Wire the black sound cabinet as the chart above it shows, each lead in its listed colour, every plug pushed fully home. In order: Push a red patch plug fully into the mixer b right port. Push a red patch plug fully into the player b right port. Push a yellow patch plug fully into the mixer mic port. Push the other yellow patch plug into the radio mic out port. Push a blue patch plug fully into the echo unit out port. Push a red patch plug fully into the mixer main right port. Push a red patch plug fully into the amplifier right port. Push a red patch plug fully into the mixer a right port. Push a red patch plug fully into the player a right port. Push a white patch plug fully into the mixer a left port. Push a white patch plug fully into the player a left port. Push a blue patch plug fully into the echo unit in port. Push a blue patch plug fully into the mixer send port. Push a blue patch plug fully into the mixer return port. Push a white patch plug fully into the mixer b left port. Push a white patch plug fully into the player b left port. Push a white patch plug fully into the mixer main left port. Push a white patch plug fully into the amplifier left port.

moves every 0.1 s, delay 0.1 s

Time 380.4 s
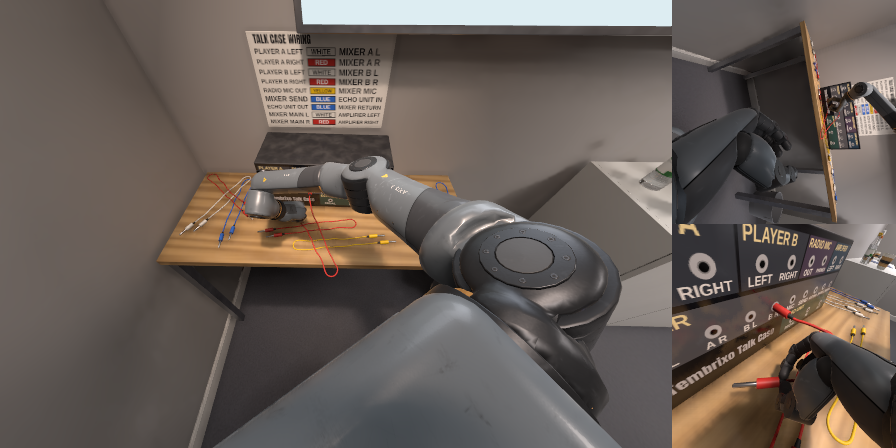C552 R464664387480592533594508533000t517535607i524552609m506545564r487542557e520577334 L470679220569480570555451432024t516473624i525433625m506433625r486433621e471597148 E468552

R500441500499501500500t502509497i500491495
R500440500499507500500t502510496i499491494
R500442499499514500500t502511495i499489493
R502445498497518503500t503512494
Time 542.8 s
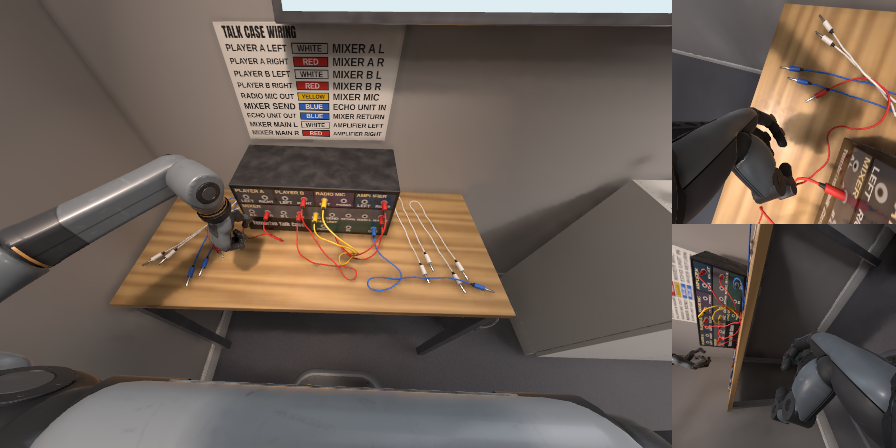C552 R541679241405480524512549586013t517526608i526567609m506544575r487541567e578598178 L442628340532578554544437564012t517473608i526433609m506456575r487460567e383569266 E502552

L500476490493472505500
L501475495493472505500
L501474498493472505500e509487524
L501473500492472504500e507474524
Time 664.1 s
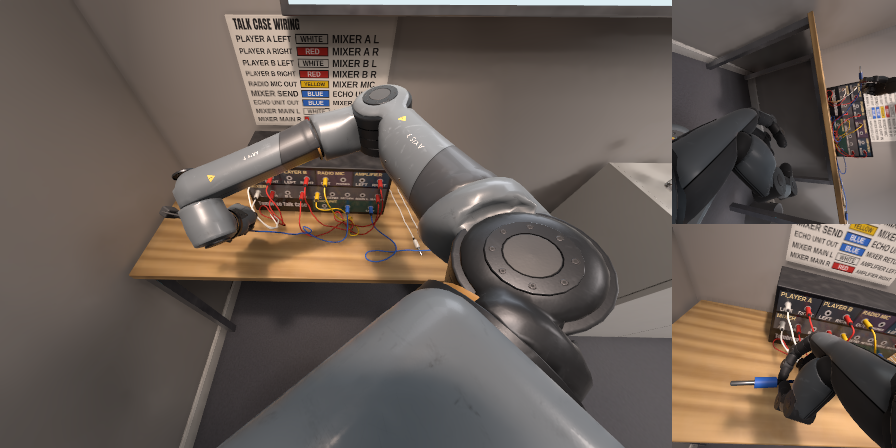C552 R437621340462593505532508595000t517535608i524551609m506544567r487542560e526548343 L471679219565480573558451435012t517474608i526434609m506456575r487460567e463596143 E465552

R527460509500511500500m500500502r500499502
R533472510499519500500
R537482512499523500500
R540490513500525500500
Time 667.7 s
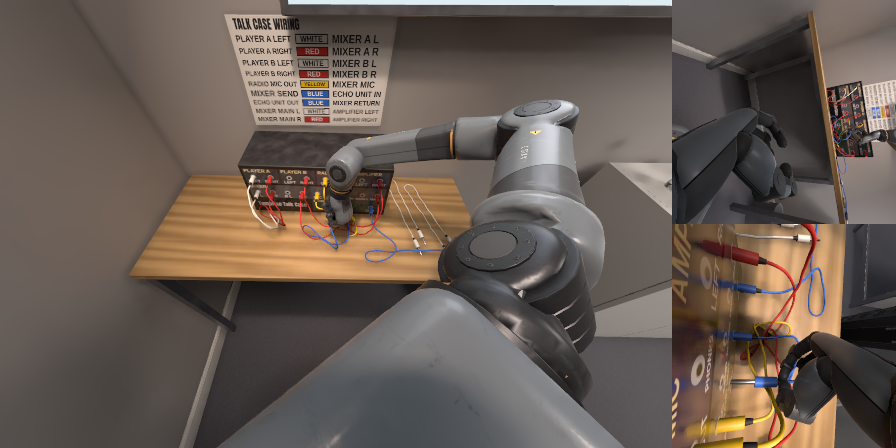C552 R498642369442574534557567452000t517536608i524551609m506544568r487542560e582553334 L471679219565480573558451435012t517474608i526434609m506456575r487460567e462596143 E465552

R500499507
R502498507
R504495506501501500500t501505498m500500499
hold
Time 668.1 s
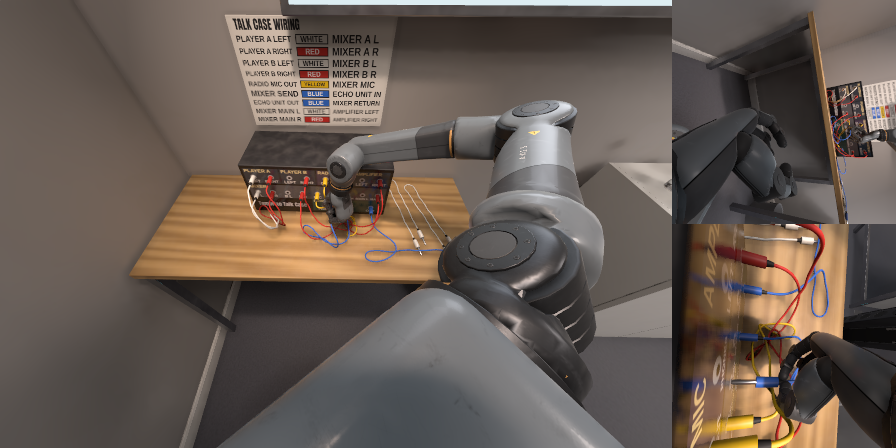C552 R499641371442574534557567452000t516536608i524551609m506544568r487542560e582553335 L471679219565480573558451435012t517474608i526434609m506456575r487460567e463596144 E465552

Rt502505498i499494497
Rt502506497i499493496
hold
Rt502507496i499492495
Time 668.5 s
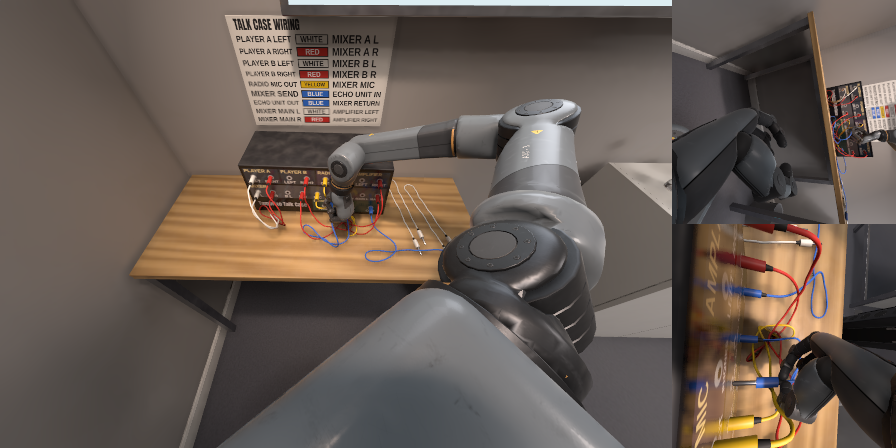C552 R499641371442574535556567452000t516537608i524551609m506544567r487542560e582552335 L471679219565480573558451435012t517474608i526434609m506456575r487460567e462596144 E465552

R500499501t503508496
R500499497i499491495
R500500493i499491494r500500499e501495499
R500500491t503509495i499490494m500500499
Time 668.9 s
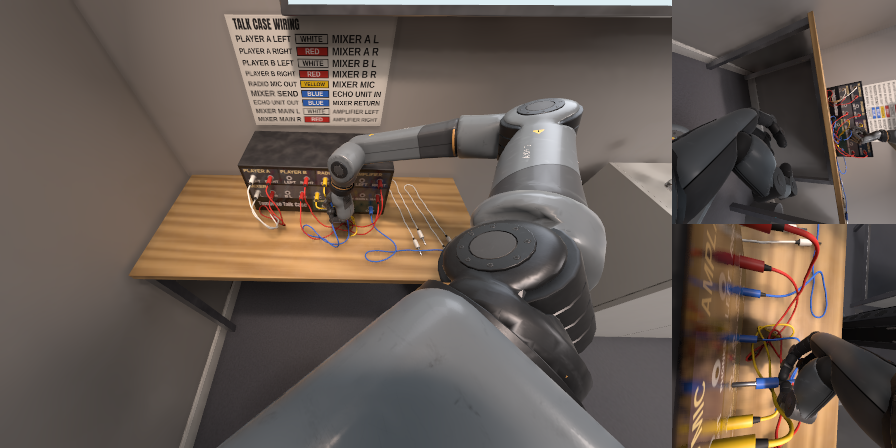C552 R499641370442573535556568452000t516537608i524551609m506544567r487542560e583552334 L471679219565480573558451435012t517474608i526434609m506456575r487460567e462596143 E465552

R500499492
R500500494t503511495i499489493m500501498r500500499
hold
R500501499t503512494i499488492m500501498r500501498
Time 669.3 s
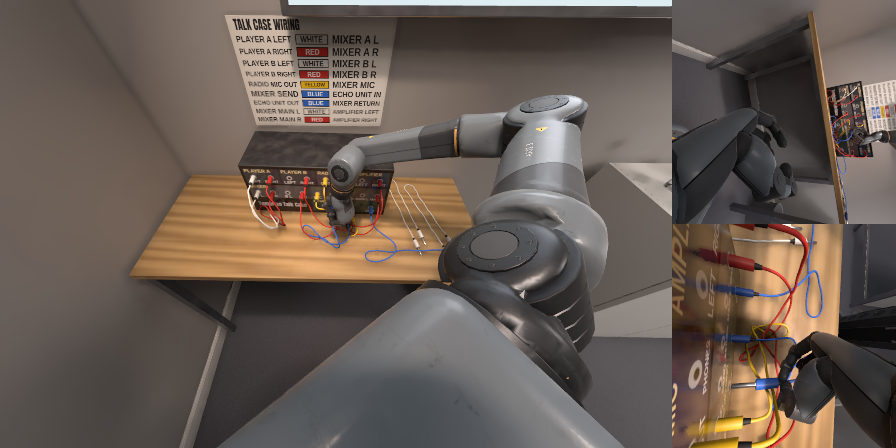C552 R499641367442573536556568452000t516537608i524550609m506545565r487542559e583551334 L471679219565480573558451435012t517474608i526434609m506456575r487460567e462596143 E465552

hold
hold
hold
R500499503498502500500
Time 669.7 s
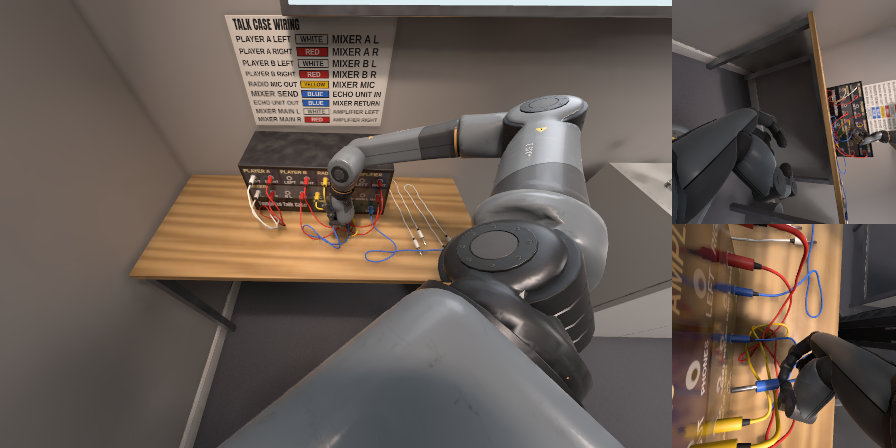C552 R499641367442573535556568452000t515537608i524550609m506545564r486543557e583551334 L471679219565480573558451435012t517474608i526434609m506456575r487460567e462596143 E465552

R500499506496503500500
R500499505497502500500
hold
hold
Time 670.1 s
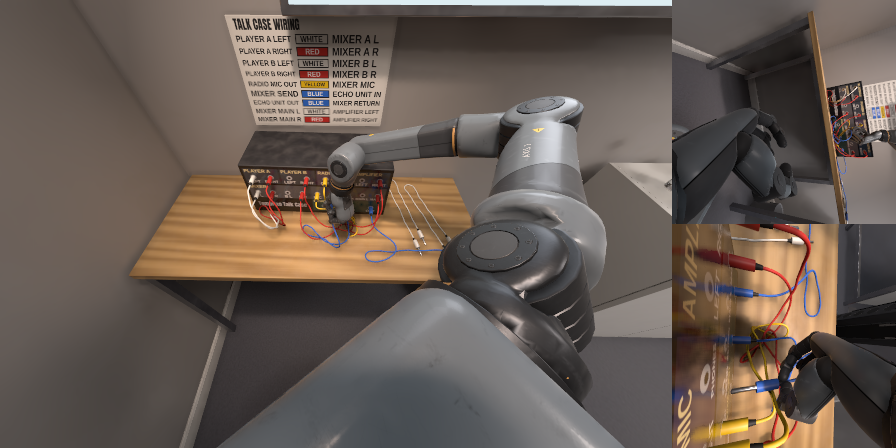C552 R499641369443575534555566448000t515537608i524550609m506545564r486543557e583551334 L471679219565480573558451435012t517474608i526434609m506456575r487460567e462596143 E465552

hold
R502503500
R503506501
hold
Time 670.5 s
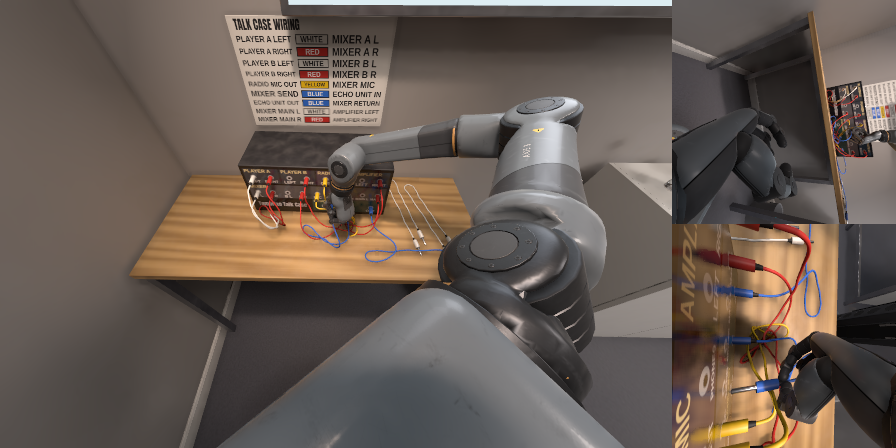C552 R500641369443575534555566448000t515537608i524550609m506545564r486543557e583551334 L471679219565480573558451435012t517474608i526434609m506456575r487460567e462596143 E465552

hold
hold
R500500501
R500500503
R500500505
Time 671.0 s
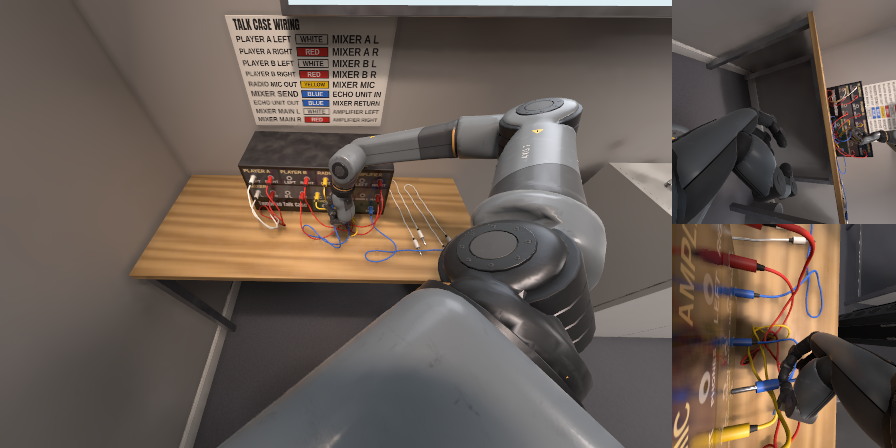C552 R500642370443575534555566448000t515537608i524550609m506545564r486543557e583552334 L471679219565480573558451435012t517474608i526434609m506456575r487460567e462596143 E465552

R500500505
R500500504t503509496i499492494m500500499r500500499
R500499503t503506497i500494496
R499497502498502500500
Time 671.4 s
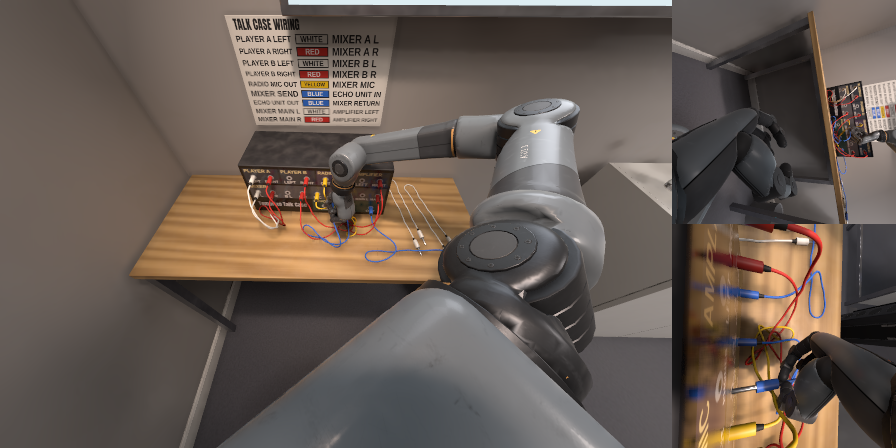C552 R500642371443575534555566448000t515537608i524550609m506545563r486543556e582552334 L471679219565480573558451435012t517474608i526434609m506456575r487460567e462596143 E465552

R498496502497505500500
R498496502496506500500
R498496501496505500500
R499497501
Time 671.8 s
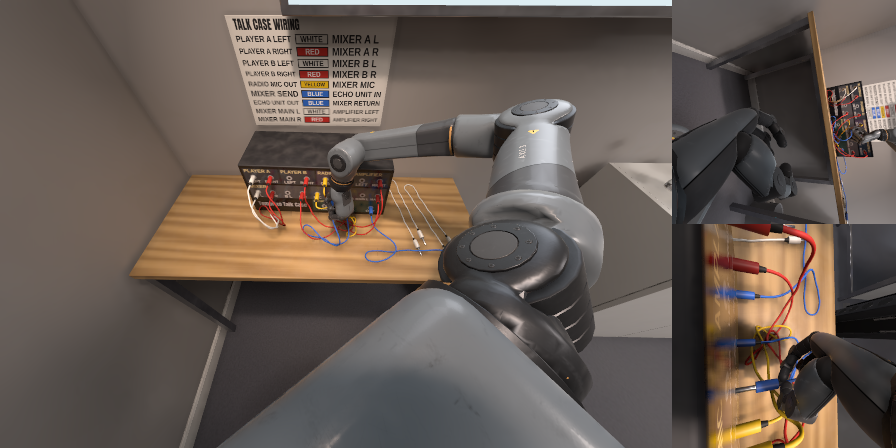C552 R500641372445576534551563441000t515537608i524550609m506545563r486543556e581552335 L471679219565480573558451435012t517474608i526434609m506456575r487460567e462596143 E465552

hold
hold
hold
R500500502
R501500507
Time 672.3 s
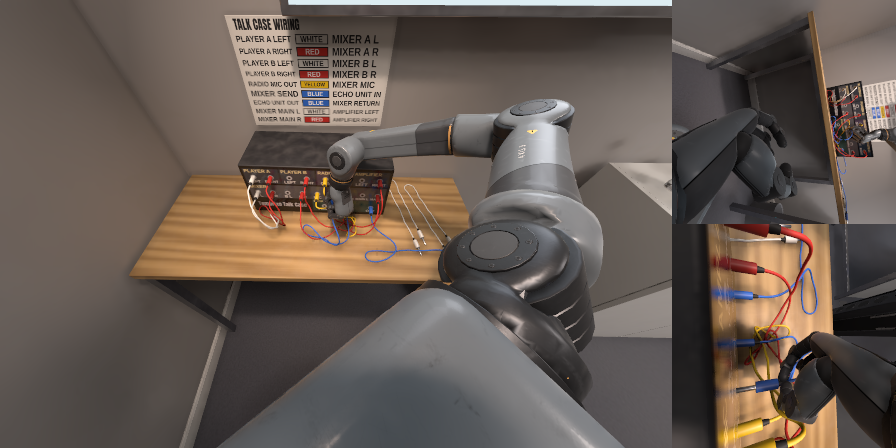C552 R499640372446577534551562440000t515537608i524550609m506545563r486543556e581553335 L471679219565480573558451435012t517474608i526434609m506456575r487460567e462596143 E465552

R501499509
R500499510t503507497
R500500511t504508497i500492495
R500501510t504509496i499491494
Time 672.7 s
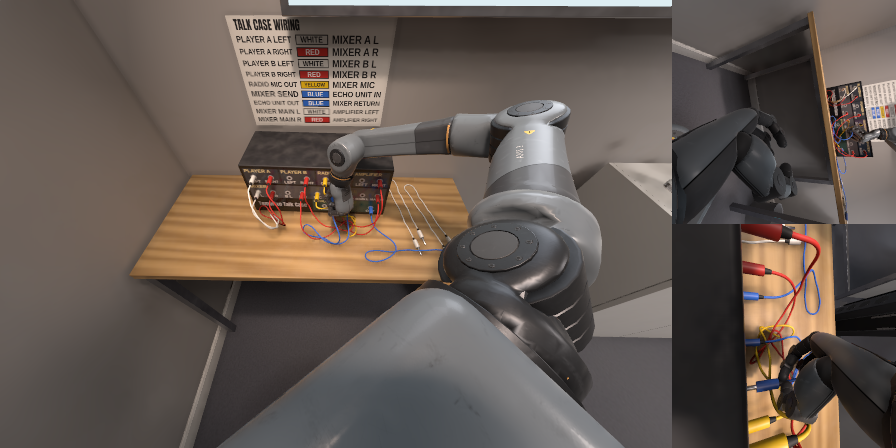C552 R500640375446577534551562440000t515537608i524550609m506545563r486543556e580553336 L471679219565480573558451435012t517474608i526434609m506456575r487460567e462596144 E465552

R500500510t504510495i499490493
R500500512t504511494i499488492
R501500513t505512494
R501500514i499487491
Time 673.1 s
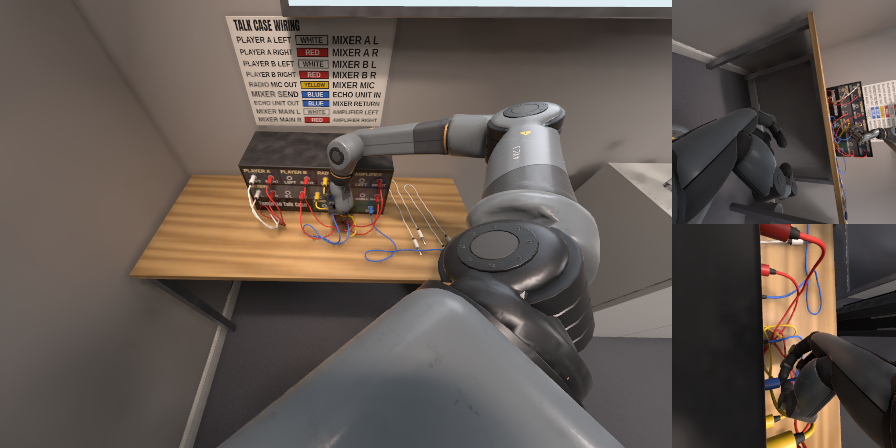C552 R500640377446577534551562440000t514538608i524551609m506545563r486543556e579554337 L471679220565480573558451435012t517474608i526434609m506456575r487460567e462596144 E465552

R500500512t505511494
R500500509501501500500
R500500509
R500500509
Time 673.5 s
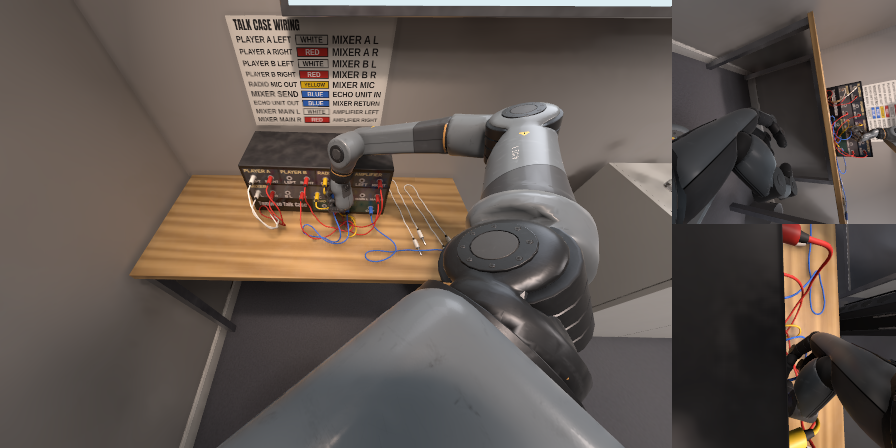C552 R500640379446577534550562440000t514539608i524552609m506545563r486543556e579554337 L471679219565480573558451435012t517474608i526434609m506456575r487460567e462596144 E465552

R500500511
R500500512
R500500513
hold
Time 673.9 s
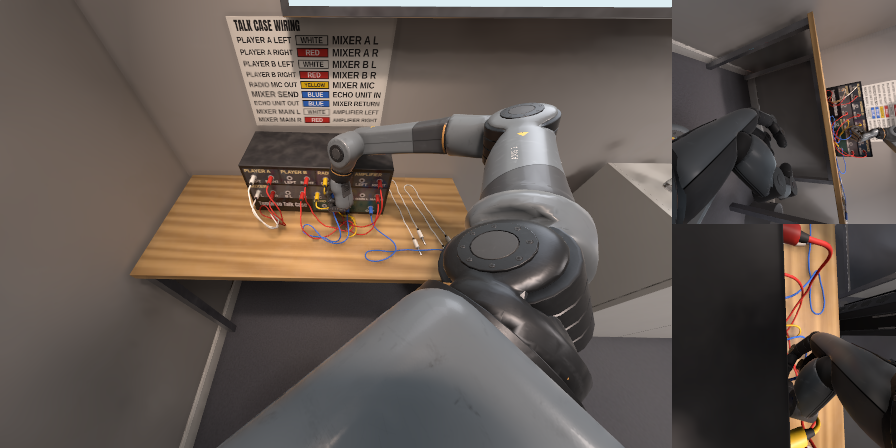C552 R500640380446577534550562440000t514539607i524552609m506545563r486543556e579555338 L471679220565480573558451435012t517474608i526434609m506456575r487460567e462596145 E465552

R500500514
hold
R501500514502501501500
hold
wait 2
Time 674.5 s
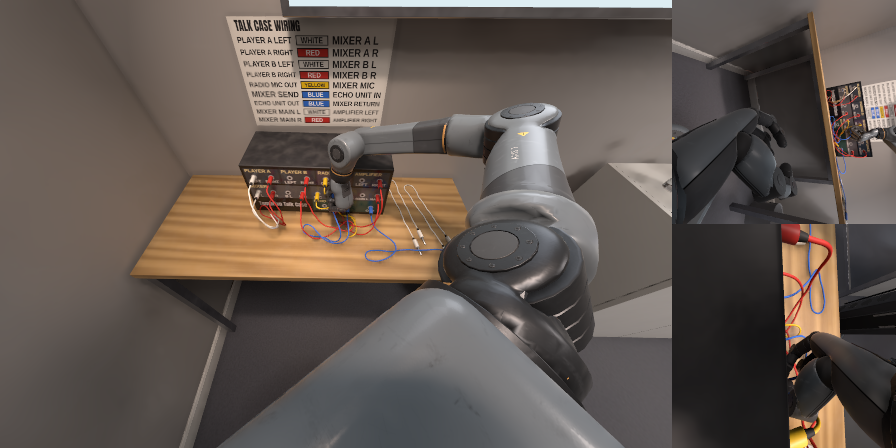C552 R500640380446577535550562440000t514540607i524553609m506545563r486543556e579555338 L471679220565480573558451435012t517474608i526434609m506456575r487460567e462596145 E465552

R499502503500500500500t505508495i499488493m500500501r500500501
R498501503501500500500t504500498i500498497m500499505r500499505
R497501503t503491500i501510499m500497508r500500507
Rt502488502i501514500m500499508r500498508
Rt502486503i501515501m500500506r500498507
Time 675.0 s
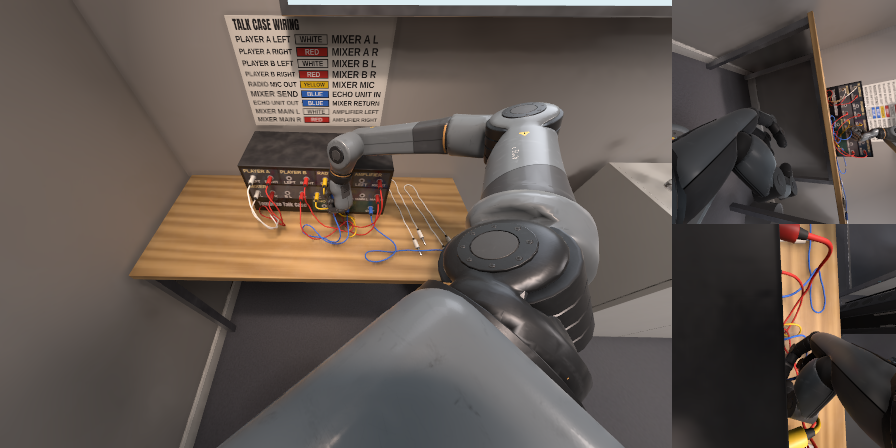C552 R499640379446576536549563440000t515536606i525557608m506543569r487542561e579554336 L471679219565480573558451435012t517474608i526434609m506456575r487460567e462596143 E465552

R501499501t503488503i501508501m500501505
R508490495t503492500i500502500
R515479487500502499500
R517471472498508495500
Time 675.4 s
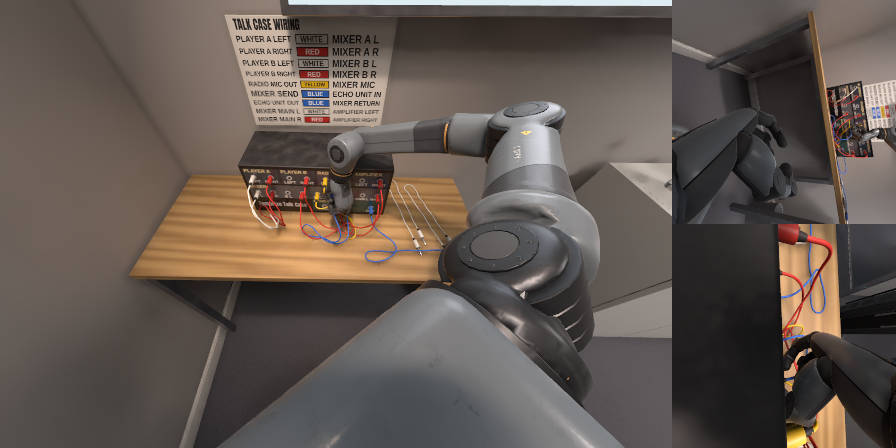C552 R500639378446576536550563440014t518525609i526567609m506544575r487540567e580553335 L471679219565480573558451435012t517474608i526434609m506456575r487460567e463596143 E465552

R514466458497514491500t500498499
R509457460495518489500t499501499
R507449471493520488500t499504500
R518449482492521487500t499504500
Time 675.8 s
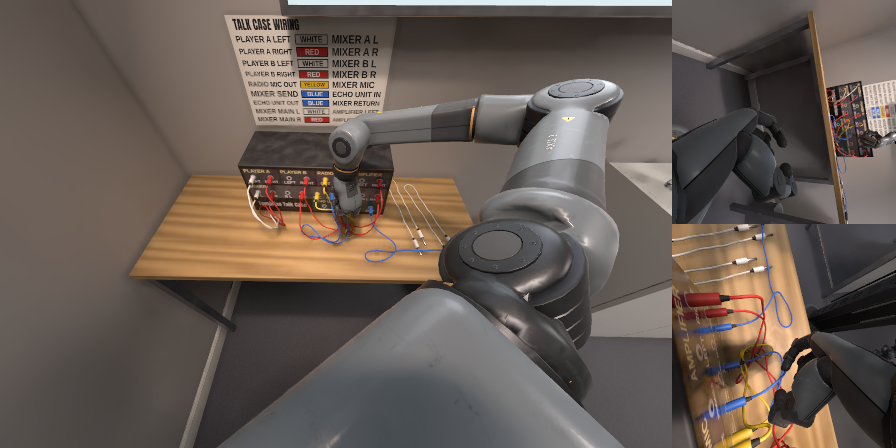C552 R507624365462582542544556430016t519522607i526567609m506544575r487540567e586544331 L471679219565480573558451435012t517474608i526434609m506456575r487460567e462596144 E465552

R533456489491521488500
R548471491490521489500
R558486491490521490500
R562497490489520490500
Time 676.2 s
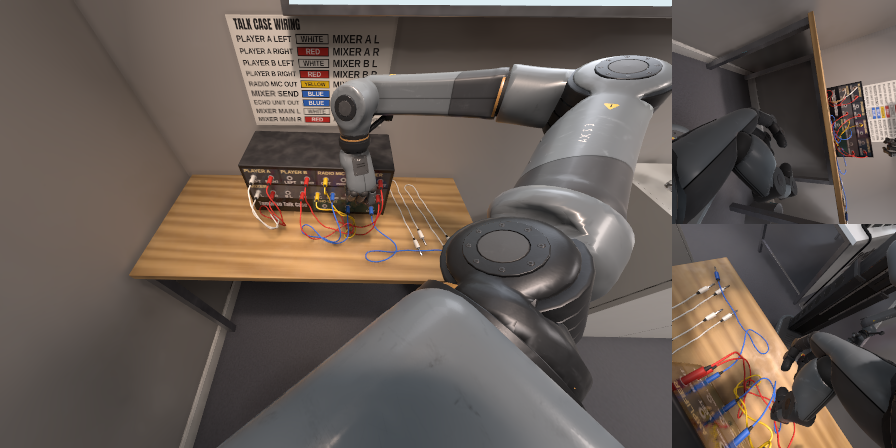C552 R524606358492592537525538411012t518526607i526567609m506544575r487540567e594534323 L471679219565480573558451435012t517474608i526434609m506456575r487460567e463596143 E465552

R562503490488520491500
R560510491488520493500
R559516491487520494500
R559521491487520494500
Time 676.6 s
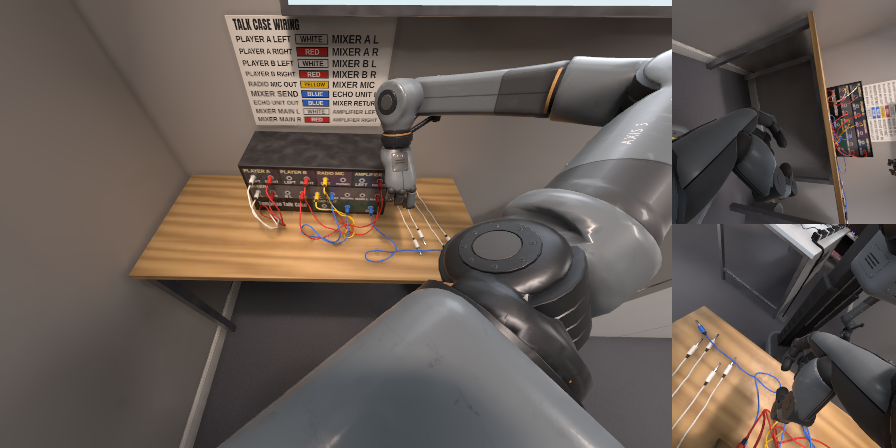C552 R548607354511597523504523403012t518526607i526567609m506544575r487540567e599530314 L471679219565480573558451435012t517474608i526434609m506456575r487460567e462596143 E465552

R558525491487520495500
R556530492488520497500
R554534493491521499500
R551537493495521500500
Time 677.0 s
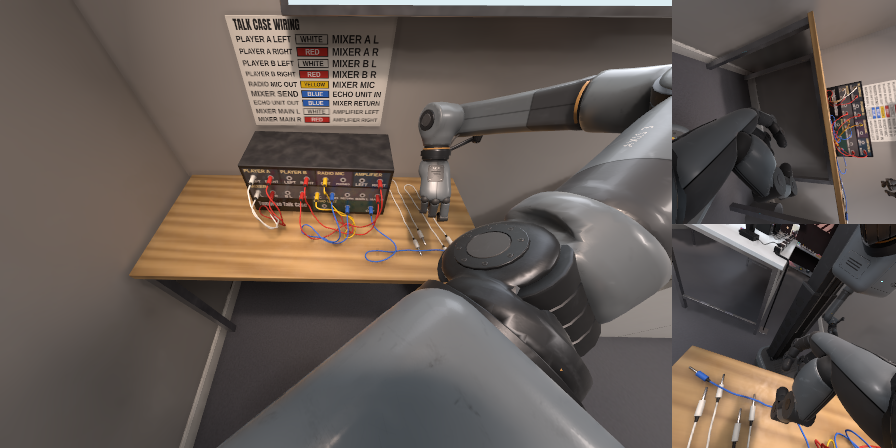C552 R576620349521598496471503404012t518526607i526567609m506544575r487540567e601529310 L471679219565480573558451435012t517474608i526434609m506456575r487460567e462596143 E465552

R549539493499522500500
R545543494500522500500
R539546495501521500500
R525546498501518500500
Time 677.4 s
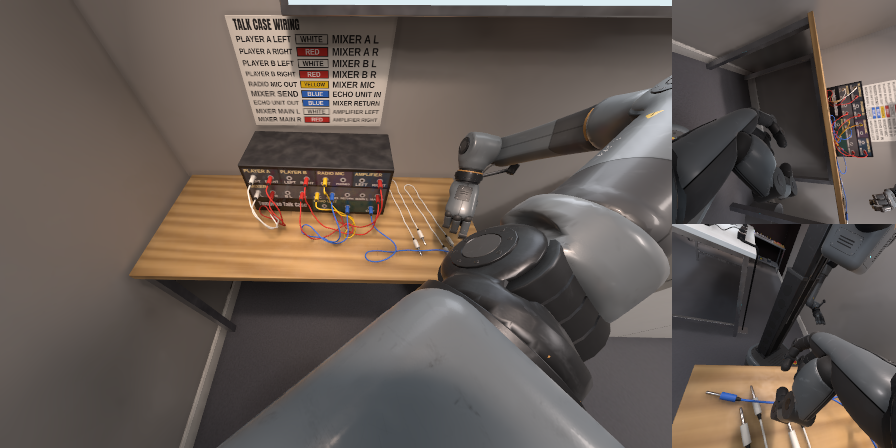C552 R594635346518598488445500417012t518526607i526567609m506544575r487540567e602532312 L471679219565480573558451435012t517474608i526434609m506456575r487460567e462596143 E465552

R512544500501515500500
R503537501501510500500
R499528500501505500500
R498514500
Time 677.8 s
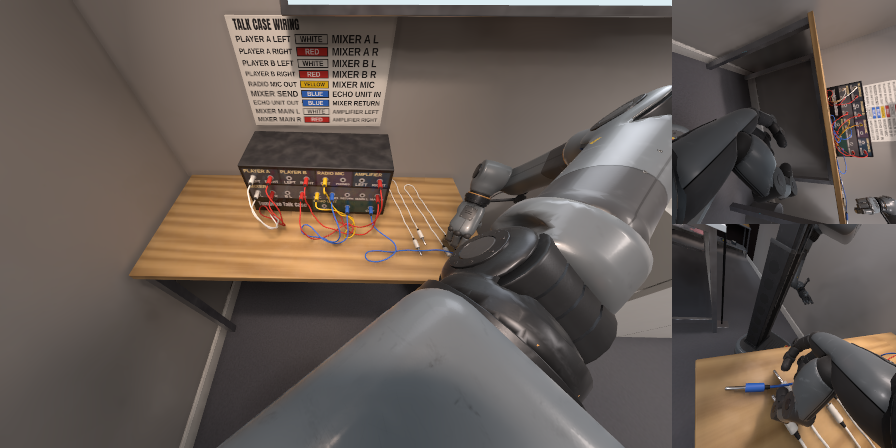C552 R602653345515598484427500432012t518526607i526567609m506544575r487540567e601543317 L471679219565480573558451435012t517474608i526434609m506456575r487460567e462596143 E465552

R498505500
hold
R499500500500500500500
Rt500501500i500497500
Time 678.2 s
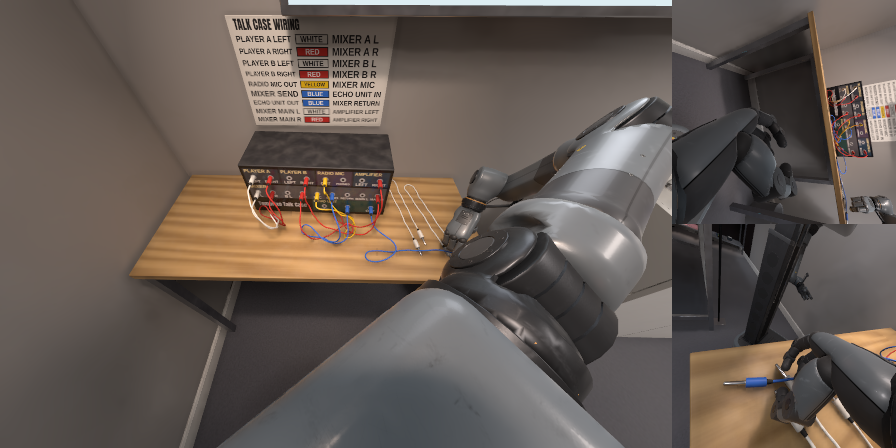C552 R602657346514598484426500433012t518526607i526567609m506544575r487540567e601546318 L471679219565480573558451435012t517474608i526434609m506456575r487460567e462596143 E465552

R501501499t500499500i500499500
R501503497500499500500t500504499i500495499m500500498r500500498e498499502
R502504496t500501500i500499500m500500499r500501500
R501504498500499500500t500504499i500496499m500500499r500500499
R502505497t500499501i500501501m500500501r500500501
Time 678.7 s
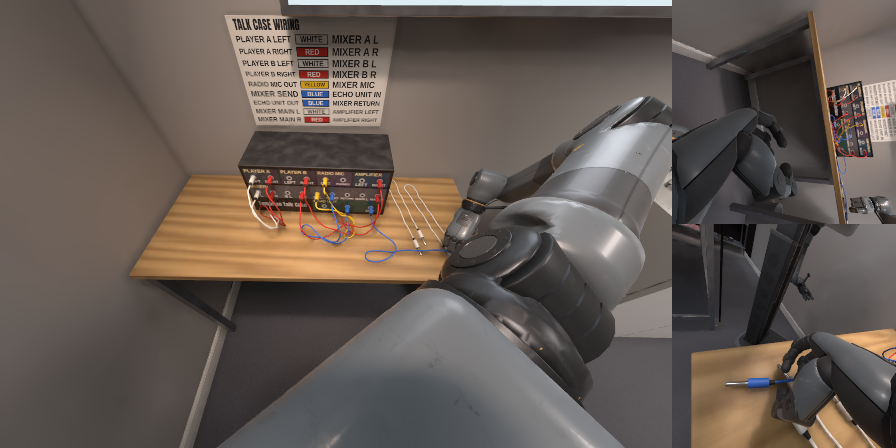C552 R602658345515598484427500432008t518528607i525563608m506544574r487540566e600546319 L471679219565480573558451435012t517474608i526434609m506456575r487460567e462596143 E465552

R502505497499499500500t500501500i500499500
R501505498t499500501i500502501
R501505498
R501505499
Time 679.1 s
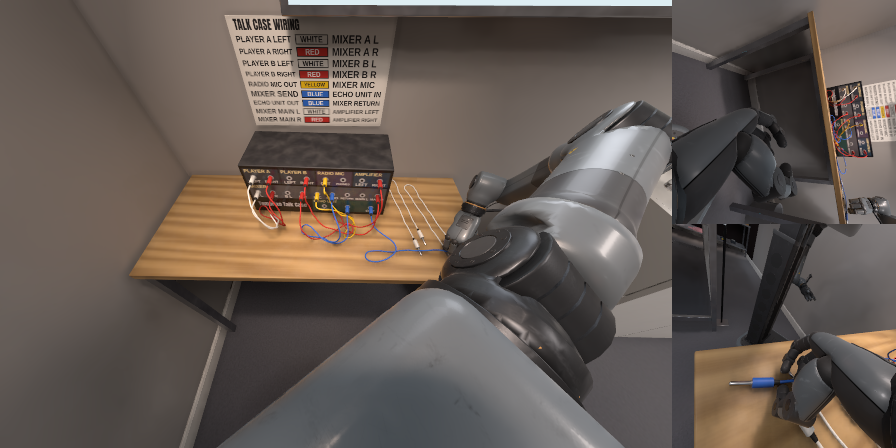C552 R603661344515598484428499431007t518529607i525563609m506544575r487540567e600547319 L471679219565480573558451435012t517474608i526434609m506456575r487460567e462596143 E465552

R500506499
R500506499
R500505500
R500505500
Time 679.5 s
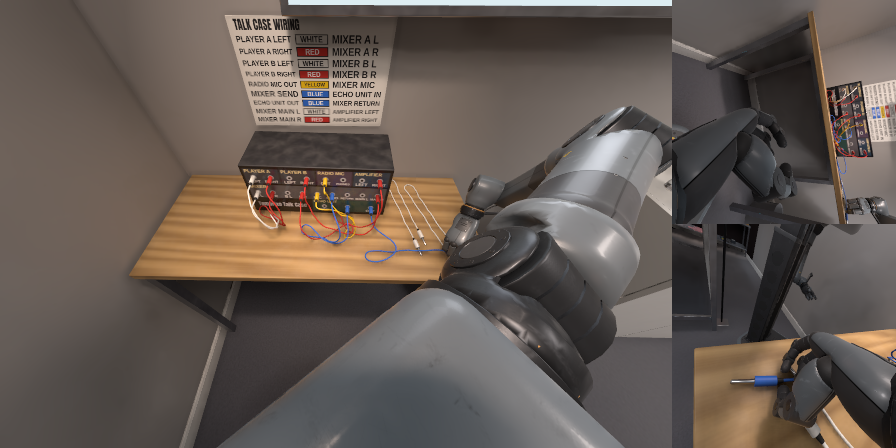C552 R603663343515598484428499431008t517529608i525564609m506544575r487540567e600549320 L471679219565480573558451435012t517474608i526434609m506456575r487460567e462596143 E465552

R500506500
R500506500
R500499499
hold
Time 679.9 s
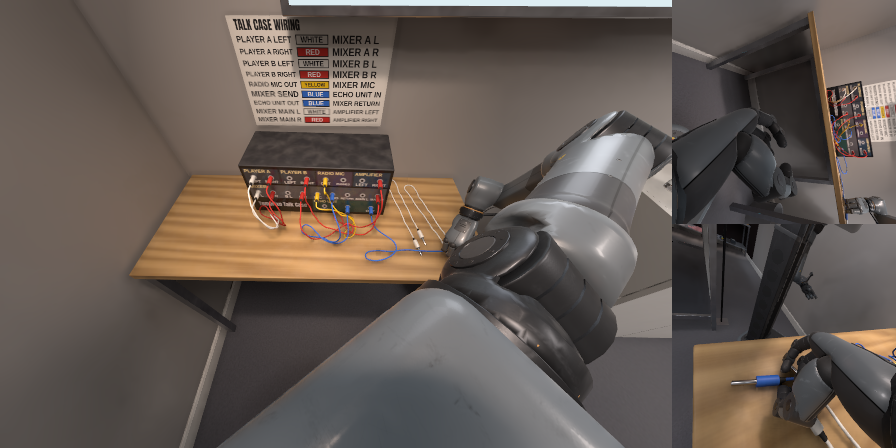C552 R603665344514598484427499431008t517529608i525564609m506544574r487540567e600551320 L471679219565480573558451435012t517474608i526434609m506456575r487460567e463596144 E465552

hold
hold
R500500500
hold
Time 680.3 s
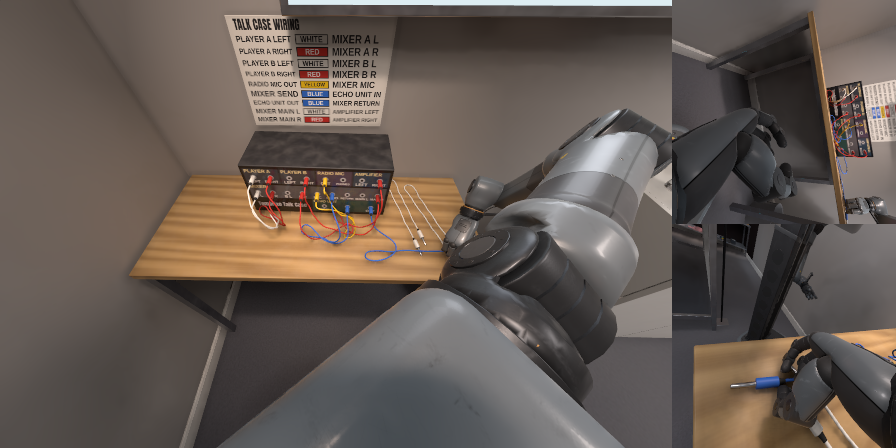C552 R603664343515598484428499431008t517529608i525564609m506544575r487540567e600550320 L471679219565480573558451435012t517474608i526434609m506456575r487460567e462596143 E465552

hold
R500501500
hold
R500502500m500500501
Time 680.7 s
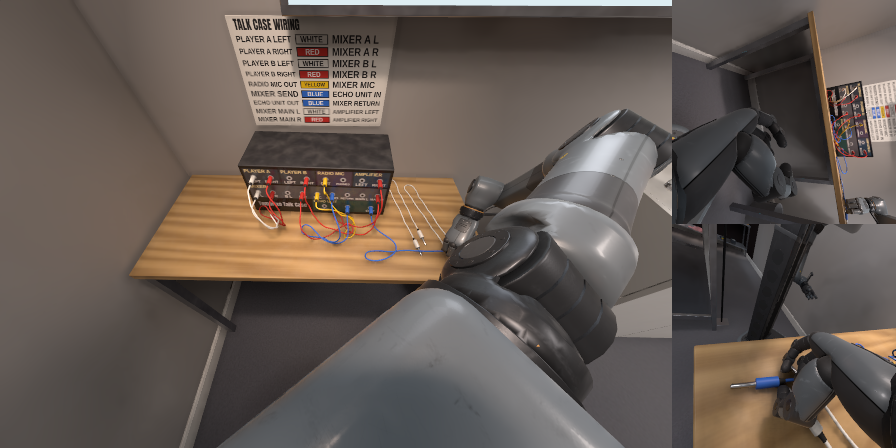C552 R603664343515598484428499431008t517529608i525564609m506544575r487540567e600550320 L471679219565480573558451435012t517474608i526434609m506456575r487460567e462596143 E465552

hold
R500502499500499499500
hold
hold
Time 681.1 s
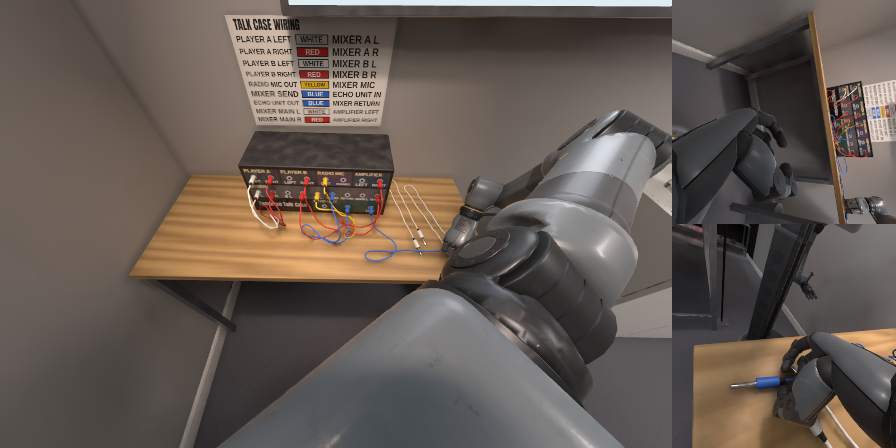C552 R603664343515598484428500431008t517529608i525564609m506544575r487540567e600550320 L471679219565480573558451435012t517474608i526434609m506456575r487460567e462596143 E465552

R500503500
Rr500501500
Ri500499500
Rm500501501
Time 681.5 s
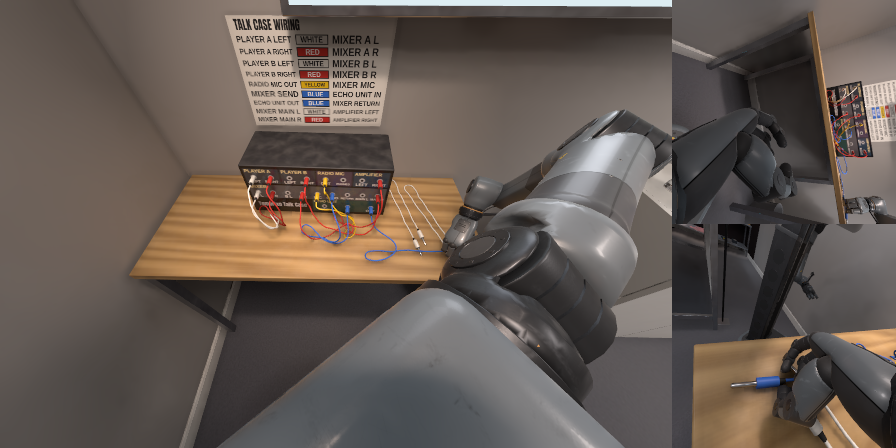C552 R603664343515598484428500431008t517529608i525564609m506544575r487540567e600551320 L471679219565480573558451435012t517474608i526434609m506456575r487460567e463596144 E465552

R501502499i500499499
Rr500500501
hold
hold
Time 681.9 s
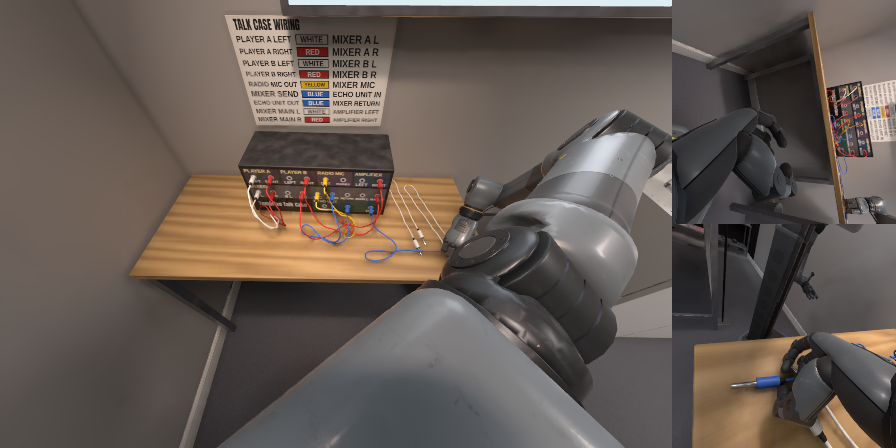C552 R603664343515598484428500431008t517529608i525563608m506544575r487541567e600550320 L471679219565480573558451435012t517474608i526434609m506456575r487460567e463596143 E465552

Rt501502500i500499501
Rt501504500i500496501m500499500
hold
Rt500504500i500495500
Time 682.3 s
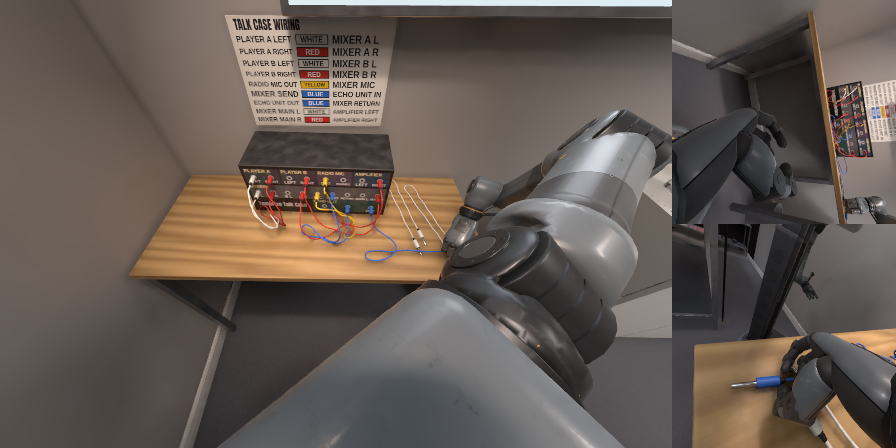C552 R603664343515598484428500431004t517531608i525561609m506544575r487540567e600550320 L471679219565480573558451435012t517474608i526434609m506456575r487460567e463596143 E465552

R500501499i500495500
Rt500503500i500495500
R500500500t500503500i500495500
Rt500504500i500495500
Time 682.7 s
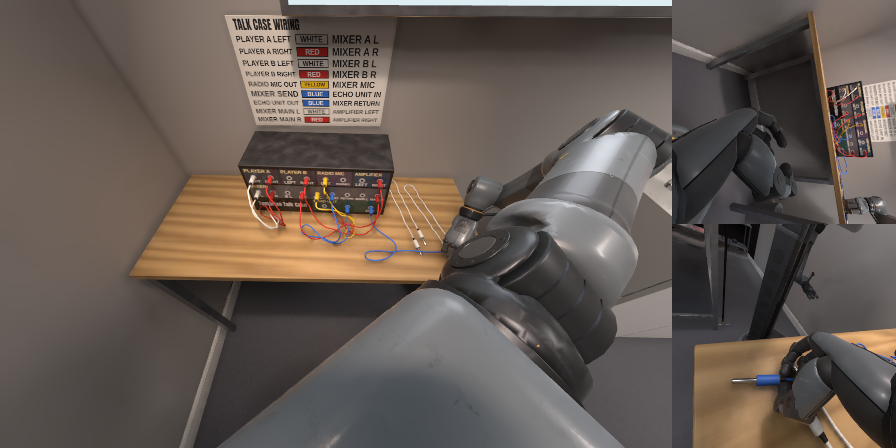C552 R603664343515597484428500431000t517534608i525555609m506543575r487540567e600550320 L471679219565480573558451435012t517474608i526434609m506456575r487460567e462596143 E465552

Rt500502499i500498499
Rt501507496i500494496m500500498r500500498
R500501500t502512494i499489493m500500497r500500497
Rt502513494i499488493
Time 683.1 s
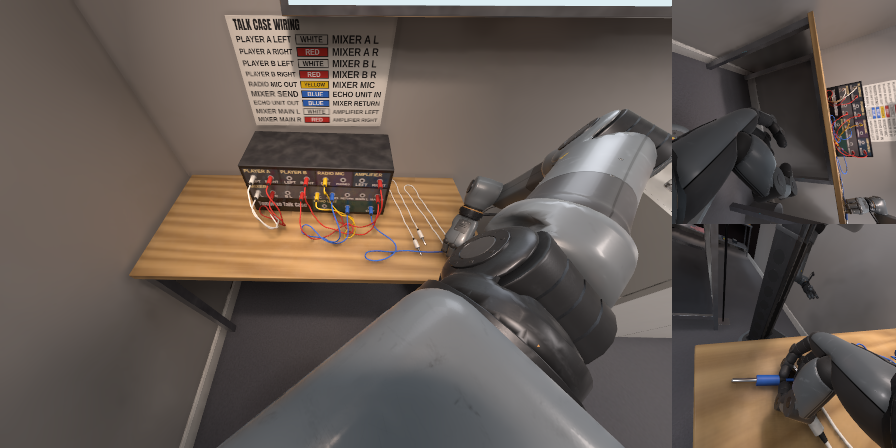C552 R603664343515597484428500431000t517535608i524553609m506543575r487541567e600550320 L471679219565480573558451435012t517474608i526434609m506456575r487460567e462596143 E465552

Rt502512494m500500497r500500497
R500501500m500500497r500500497
Rm500500497
Rm500500497r500500497
